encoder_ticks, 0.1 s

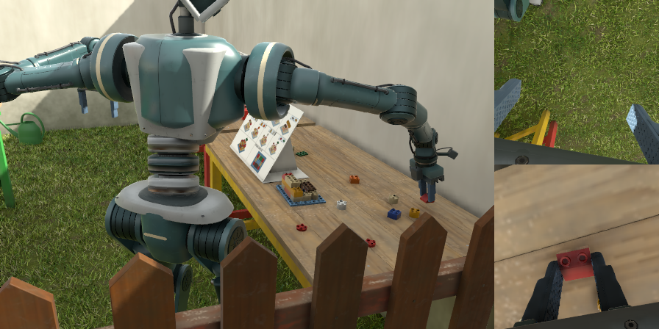R joints 71 63 -105 51 -87 48 45, 476 -626 57, 16 -20 -97, -81 -59 -1, 31. L joints 108 120 -95 139 92 -104 19, 199 432 283, 0 0 -100, -1 100 0, 110. Torso joints 408. Base. Camera -900 -515 653, 87 33 -37, 36 -93 2
2851,2769,851,2627,1062,2592,2564,31,3278,3418,967,3626,3094,864,2268,110,408,0,0,2048

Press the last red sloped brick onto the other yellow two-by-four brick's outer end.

2909,2842,835,2818,973,2626,2612,0,3278,3417,967,3625,3094,864,2268,110,408,0,0,2048
